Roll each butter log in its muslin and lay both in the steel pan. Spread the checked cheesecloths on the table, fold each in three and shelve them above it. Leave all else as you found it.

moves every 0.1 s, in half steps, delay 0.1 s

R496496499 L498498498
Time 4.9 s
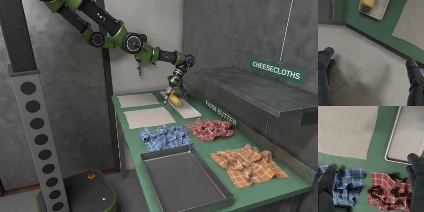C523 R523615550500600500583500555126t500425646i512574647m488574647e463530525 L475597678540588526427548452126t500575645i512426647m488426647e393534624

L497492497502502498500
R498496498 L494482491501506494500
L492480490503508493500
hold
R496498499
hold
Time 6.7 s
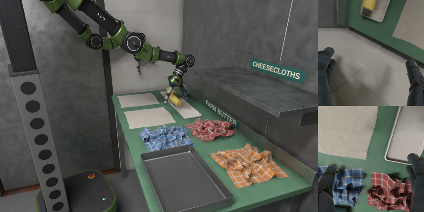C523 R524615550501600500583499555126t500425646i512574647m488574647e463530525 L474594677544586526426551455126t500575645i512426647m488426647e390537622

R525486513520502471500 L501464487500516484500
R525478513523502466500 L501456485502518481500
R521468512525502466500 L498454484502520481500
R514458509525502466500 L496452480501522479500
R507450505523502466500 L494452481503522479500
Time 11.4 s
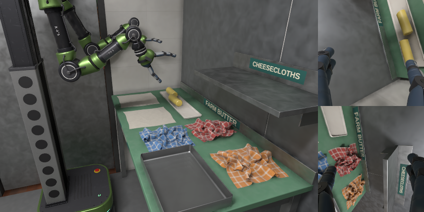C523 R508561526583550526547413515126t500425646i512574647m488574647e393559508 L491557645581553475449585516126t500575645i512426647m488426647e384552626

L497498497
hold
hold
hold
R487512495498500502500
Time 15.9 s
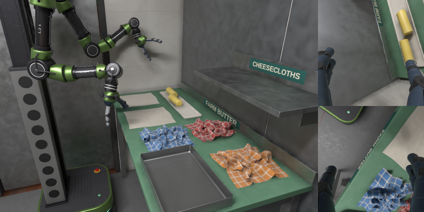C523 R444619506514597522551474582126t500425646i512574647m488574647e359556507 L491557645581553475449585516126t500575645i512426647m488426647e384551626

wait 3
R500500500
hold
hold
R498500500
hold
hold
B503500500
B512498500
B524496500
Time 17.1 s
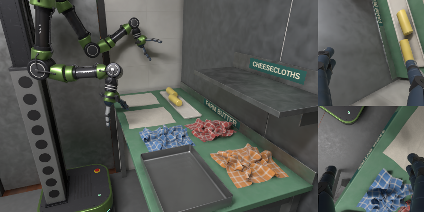C523 R444619506514597522551474582126t500425646i512574647m488574647e359556507 L491557645581553475449585516126t500575645i512426647m488426647e384551626

B536493500
B545492500
B551491500
B553491500
B551491500
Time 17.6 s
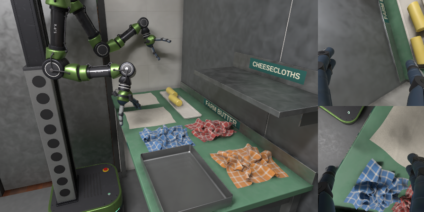C523 R463619509514597522551474582126t500425646i512574647m488574647e378556509 L511557647581553475449585516126t500575645i512426647m488426647e404551629

B545492500
B536493499
B525495499
B513497500
hold
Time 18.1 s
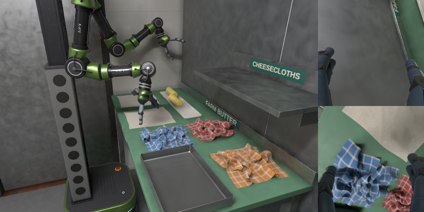C523 R485619511513597522552474582126t500425646i512574647m488574647e399555512 L534557650581553475449585516126t500575645i512426647m488426647e425552632

hold
hold
hold
hold
hold
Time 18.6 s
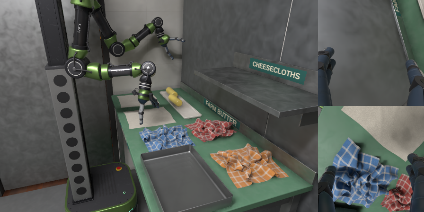C523 R485619511514597522551474582126t500425646i512574647m488574647e401556512 L533556650581553475450585516126t500575645i512426647m488426647e426552632

hold
hold
hold
hold
hold
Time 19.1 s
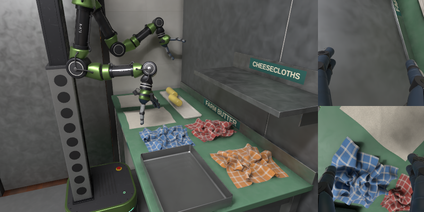C523 R486619511514597522551474582126t500425646i512574647m488574647e401556512 L534557650581553475449585516126t500575645i512426647m488426647e426552632

hold
R515500511502502498500t500501500i500499500m500499500 L498506500498498502500t500499500i500501500m500501500
R532498524503506493500t500502500 L496514499497494505500t500498500
R555496543505512487500t500505502i500496501m500496501 L492526500495490507500t500495502i500504502m500504502
R572496558506516482500t500503500i500497500m500497500 L492536500494486510500t500497500i500503500m500503500
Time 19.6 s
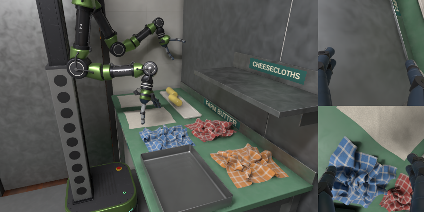C523 R488619513515596522552473581126t500426646i512573647m488573647e402556512 L534558650581554475448584514126t500574646i512427647m488427647e426552632

R581494568508518482500t500505501i500496501m500496501 L490542502494484510500t500495501i500504501m500504501
R582492574510518481500t500512503i500491503m500491503 L488546503494482512500t500488504i500509503m500509503
R578488581513518483500t500501500i500500499m500500499 L488546501494482512500t500499500i500501500m500501500
R573486586513518483500t500507501i500494501m500494501 L486546501494482512500t500493501i500505501m500505501
R565484590513518485500t500496497i500503498m500503498 L486544501494482512500t500505497i500497498m500497498
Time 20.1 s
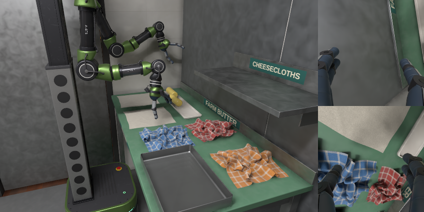C523 R505618527530592525558462572112t500436648i512565649m488565649e413558510 L532567651579559482441581504113t500564649i512434649m488434649e424553630

R562482593513520487500t500500499i500499500m500499500 L484544502494482512500t500501498i500500498m500500498
R554480596514520489500t500512502i500490502m500490502 L484544500494482512500t500501498
R551478599516520490500t500502499i500498499m500498499 L482546500494482512500t500498499i500502499m500502499
R544478603517520492500i500500498m500500498 L482546500495482513500t500497499i500503499m500503499
R538476604515520495500t500497498i500502498m500502498 L480546500497482513500t500493501i500506501m500506501
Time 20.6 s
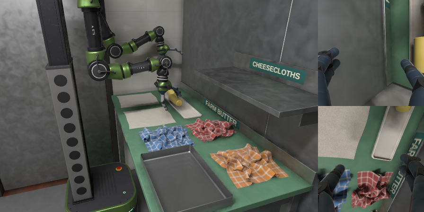C523 R519614547543586527563450559101t500442648i512560649m488560649e425559512 L529577651575565490434575493113t500565646i512435647m488435647e421554629

R530474608516520496500t500501500 L478546501497482513500t500498500i500502500m500502500
R525474609516518496500t500510501i500493501m500493501 L478544501496482511500t500494501i500505501m500505501
R519472611516518498500t500501500i500498500m500498500 L478544501496484511500t500486501i500510501m500510501
R510472610516518500500t500503500i500496500m500496500 L475544499497484513500t500498499i500503499m500503499
R503470612515520503500t500513500i500489501m500489501 L475544499497484513500t500501499i500499499m500499499
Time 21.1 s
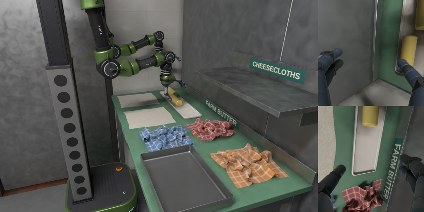C523 R526609571550582530569442543098t500444647i512559647m488559647e436558518 L525587652570571498429568481097t500556647i512442648m488442648e419555627

R496470612515520505500t500501499i500497499m500497499 L473544498499482513500t500497500i500504500m500504500
R488468611513520505500t500502500i500498500m500498500 L473544498499482513500t500499500i500501500m500501500
R483470606514518507500t500495499i500502499m500502499 L473542498499482513500t500495500i500504500m500504500
R481474590512514506500 L475534499498486511500t500501500i500500499m500500499
R483478569510510506500t500498499 L479526499500490508500t500503499
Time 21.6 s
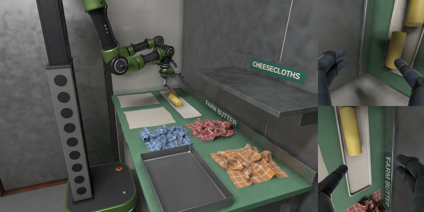C523 R525603595552580530576441526090t500447646i512554647m488554647e444556527 L519597652563578505426561471090t500553646i512446647m488446647e416555626

R486486540 L487514499i500499500m500499500
R494492518502504502500 L493506497500496502500
R497498503 L498500498
hold
hold
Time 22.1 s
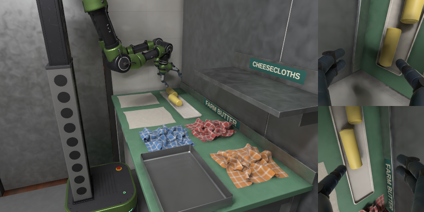C523 R523601604551580530579442520092t500445645i512554647m488554647e446555531 L517601652559580508426558467093t500556645i512445647m488445647e415556626

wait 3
L500498498
hold
hold
R498502498 L500502498
R498516498e502516500 L500516498e504516501
R498534498e502534500 L498534498e502534502
R498552498e502550500 L498552498e502550502
